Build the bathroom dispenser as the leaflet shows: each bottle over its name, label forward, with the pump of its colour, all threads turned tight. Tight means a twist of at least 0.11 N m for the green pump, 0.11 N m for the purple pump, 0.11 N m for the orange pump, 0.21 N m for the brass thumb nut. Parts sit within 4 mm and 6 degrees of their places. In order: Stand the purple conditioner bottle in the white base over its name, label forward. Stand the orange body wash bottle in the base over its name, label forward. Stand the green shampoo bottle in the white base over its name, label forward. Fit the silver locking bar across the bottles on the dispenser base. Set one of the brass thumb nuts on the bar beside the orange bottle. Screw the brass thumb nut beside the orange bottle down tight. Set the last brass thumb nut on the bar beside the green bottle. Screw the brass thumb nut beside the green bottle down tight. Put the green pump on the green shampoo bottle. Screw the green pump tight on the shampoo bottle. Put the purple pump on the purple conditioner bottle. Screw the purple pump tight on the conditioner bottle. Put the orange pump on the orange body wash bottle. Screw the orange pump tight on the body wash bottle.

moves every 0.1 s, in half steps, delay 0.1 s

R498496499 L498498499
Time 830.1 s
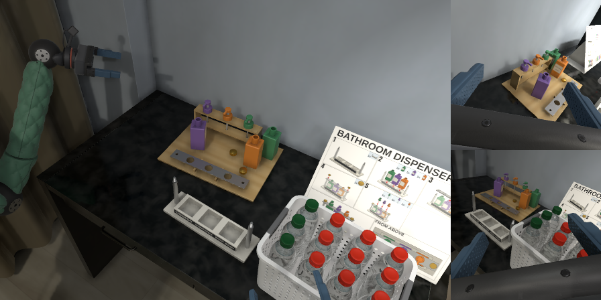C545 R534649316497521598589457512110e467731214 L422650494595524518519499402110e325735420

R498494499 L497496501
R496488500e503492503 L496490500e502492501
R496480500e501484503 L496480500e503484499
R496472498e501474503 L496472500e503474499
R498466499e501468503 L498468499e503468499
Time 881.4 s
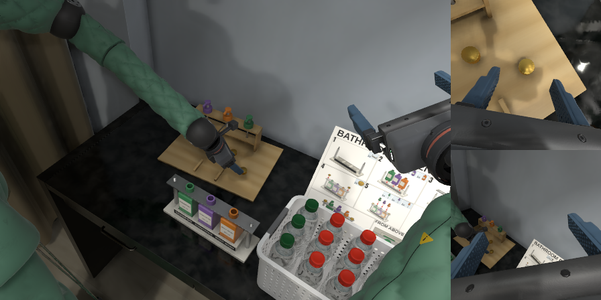C545 R563568349497521598589457512110e496650246 L520710444554582520535500406069e390607483

L523534508
L526540510
L523536508
L516526507
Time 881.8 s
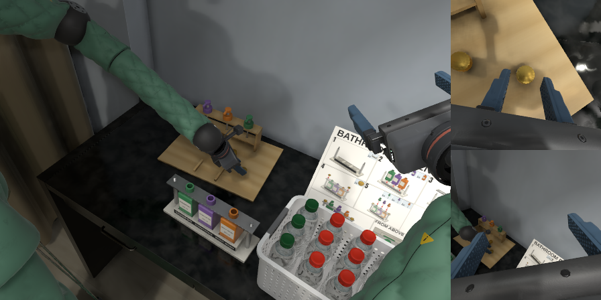C545 R563568349497521598589457512110e496650246 L525717445554582520535500406042e394610479

L507512503
hold
hold
hold
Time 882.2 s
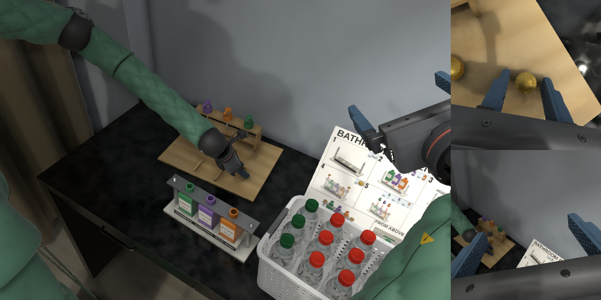C545 R563568349497521598589457512110e496650246 L528721446554582520535500406042e397612477

L498496499500500500460
L498496499500500500460
L498496499500500500460
L498498499500500500473
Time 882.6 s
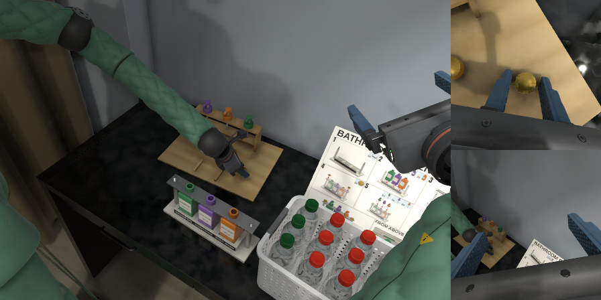C545 R563568349497521598589457512110e496650246 L528721446554582520535500406027e397612477

L498494499
L496482498
L498464495
L499440473500504500500
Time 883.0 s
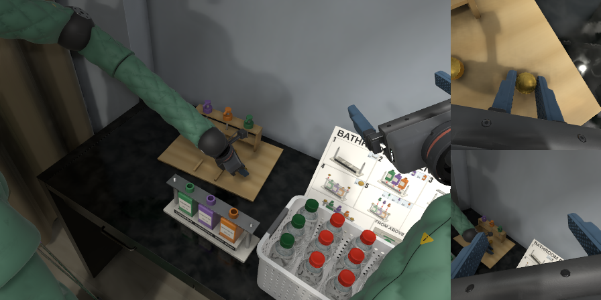C545 R563568349497521598589457512110e496650246 L528720446554582520535500406026e397611477

L497426448500508500500
L497420418500514500500
L499418394499518502500
L499426379499520502500
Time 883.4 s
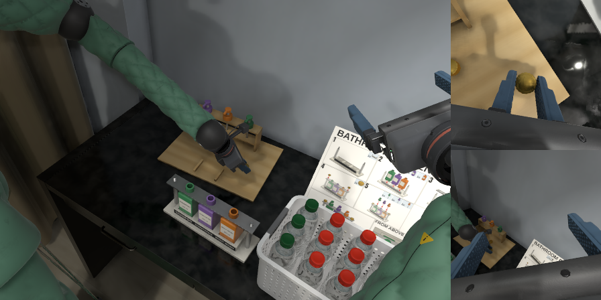C545 R563568349497521598589457512110e496650246 L528706436555582517530500405026e397605481

L499432375500520500500
L499440373500520500500
L499444373500520500500
L497452368500522500500
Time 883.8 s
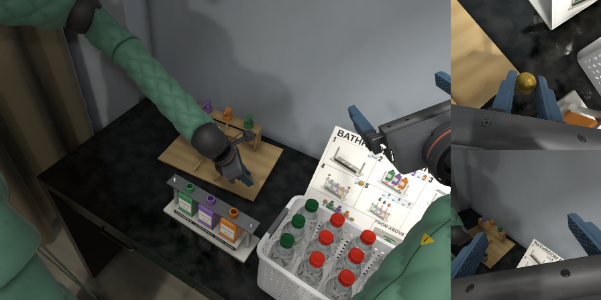C545 R563568349497521598589457512110e496650246 L528692410556582510516501401026e405599479

L497460369498520499500
L497472383498516499500
L497488403501512498500
L497506437501506498500
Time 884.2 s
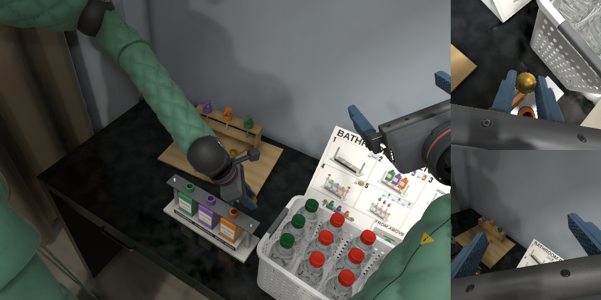C545 R563568349497521598589457512110e496650246 L528684384557582501502500400026e416598471

L497516462
L497512483
L497502497
hold
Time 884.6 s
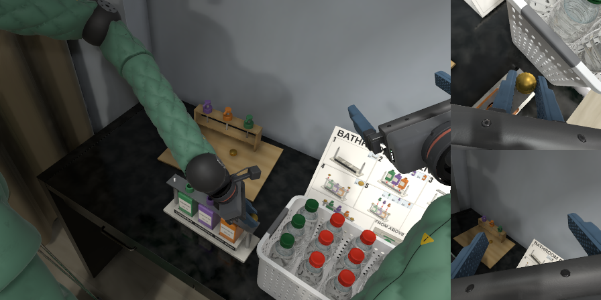C545 R563568349497521598589457512110e496650246 L528687374558582500499501400026e419602466

L497496501500502500500
hold
L498496499500500500500
hold
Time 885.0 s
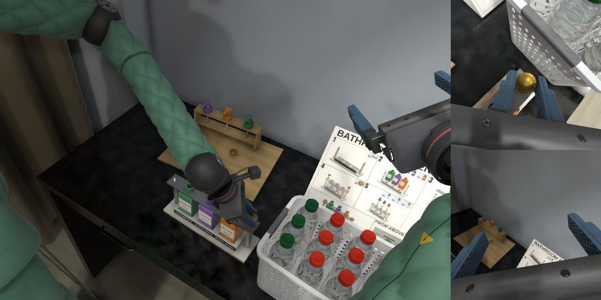C545 R563568349497521598589457512110e496650246 L528687374558582499498501400026e420601466

L498500499
L497502501
L496506500
L496506498
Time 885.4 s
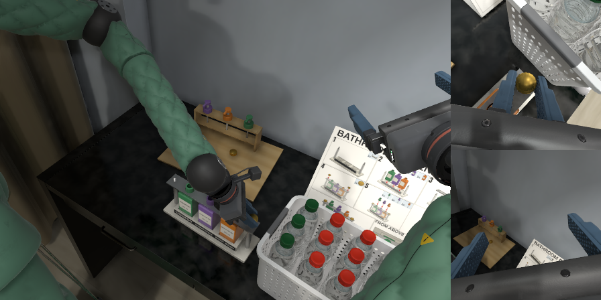C545 R563568349497521598589457512110e496650246 L528688374558582500499501400026e420602466

L496508498
L498508499
L497510501
L498508499
